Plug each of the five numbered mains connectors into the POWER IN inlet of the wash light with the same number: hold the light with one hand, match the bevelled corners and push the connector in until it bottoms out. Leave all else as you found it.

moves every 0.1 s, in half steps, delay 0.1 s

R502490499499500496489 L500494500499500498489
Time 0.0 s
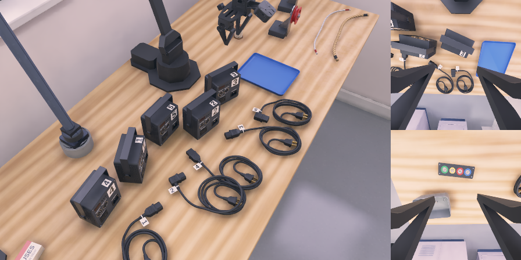C551 R423690268499600500554500584066 L530670475499600501554500584066

R506478504499496498500 L498496501499508496500
R513460512502492499500 L495502504499520496500
R526452540508478499500 L491508505499536496500
R541458574515460499500 L489514506499550496500
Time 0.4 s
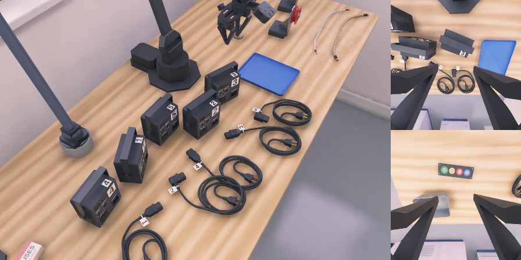C551 R423688269499600501552500585055 L530671475499600501559500581055

R549482608521442499500 L489514506499556496500
R551510630523432500500 L489512506499558496500
R550526644525428497500 L489512506499556496500
R548532649525426497500 L489512506496556495500
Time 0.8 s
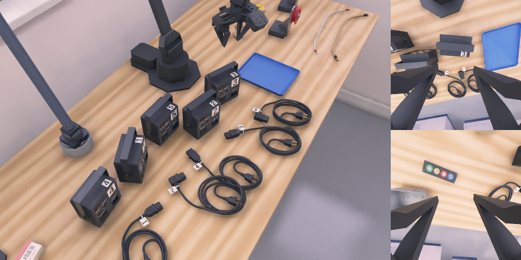C551 R430686284497599511526490596055 L529675475499600502580500560055

R546526651523424493500 L491514505496556495500
R553512651521424488500 L491516505496558495500
R553502653519424482500 L491518505497558497500
R556494654518426478500 L491520505499560496500
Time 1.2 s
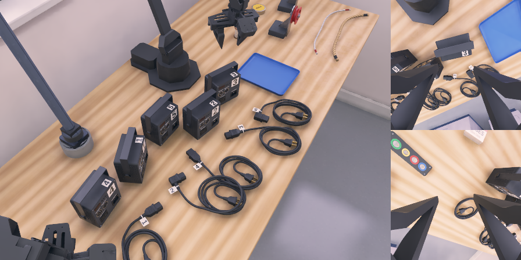C551 R437691307493598521485478596055 L529678476499600502595500532055

R554490655519428476500 L491522505499560496500
R550492656518430474500 L491524505499562496500
R545498658520432473500 L491522505497564497500
R538502659520434473500 L489520506497564497500
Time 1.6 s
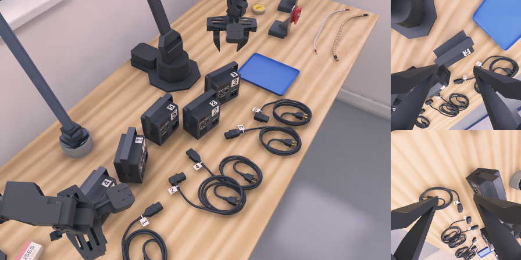C551 R444691330494596527447473581055 L528683477499600502600501499055

R533504661522436473500 L489516506496566495500
R529504662521438471500 L489514506496566495500
R527500663522440468500 L489512506496568495500
R525494664521442464500 L489510506499568496500
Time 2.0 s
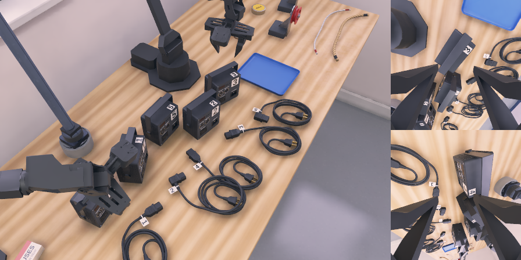C551 R448693354495593535420475555055 L527687477500600502593501463055

R525490662521444460500 L491510505499564496500
R522486661521446458500 L491514505499560496500
R520486649519452461500 L493518505496550495500
R516490633517460466500 L493522505496542495500
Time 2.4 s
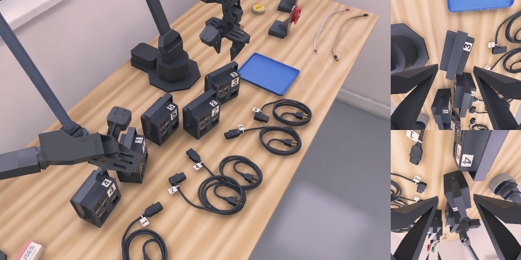C551 R451694377500590544404488525055 L526690478500600502574502433055

R511504607512472474500 L494528502497530497500
R503520582509482484500 L496536501500520500500
R500524556505490490500 L498532501
R500514534504494494500 L498522501501506502500
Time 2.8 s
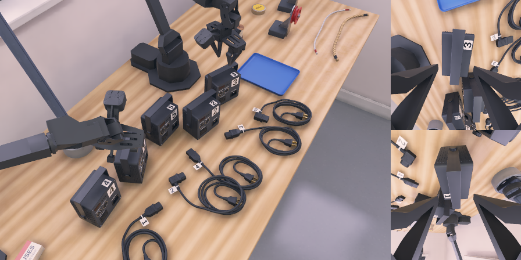C551 R452696391503587548401498511055 L525695479500600502563501422055

hold
hold
R500496506 L499506498
R506498517504502499500 L499518496
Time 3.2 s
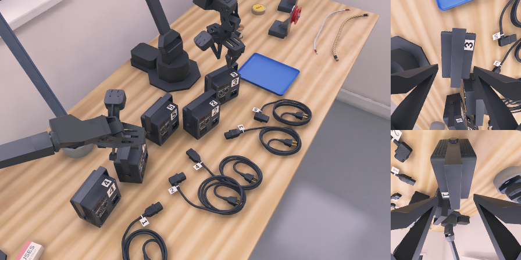C551 R452698395503587549400499508055 L525697479500600502561502421055

R511504528504504499500 L498532494499500498500
R512514538504506500500 L497548493
R512520543 L495556493501502497500
R507528536504504500500 L496554495
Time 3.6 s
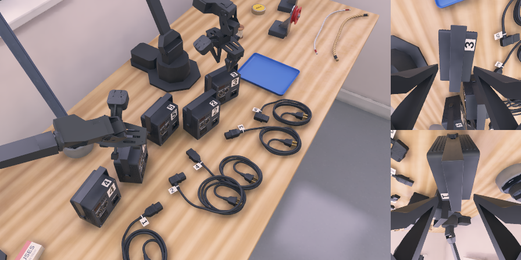C551 R452701397503587549400498510055 L525701478500600502561501421055

R502530527502502499500 L497546497
R501520519 L497532499
hold
hold
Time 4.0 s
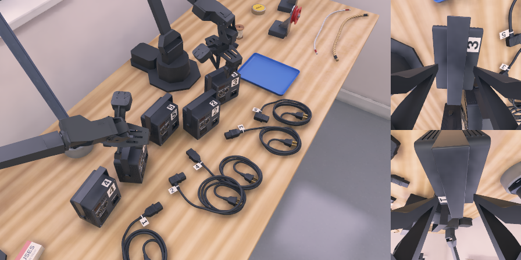C551 R453706402503587550401498511055 L524708478501600503560501420055

hold
R499496503502500499460 L500502500500500500460
R499496503502500499460 L500502500500500500460
R499496503502500499460 L500502500500500500460
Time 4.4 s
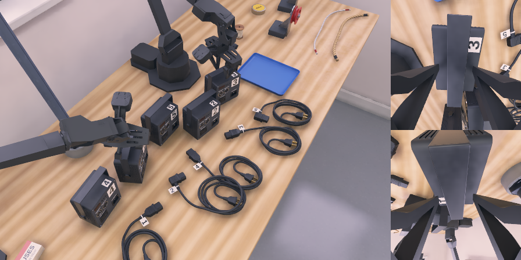C551 R453707402503587550401498511049 L524709478501600503560501420048

R499496503502500499460 L500502500500500500460
R499496503502500499465 L500502500500500500466
hold
hold
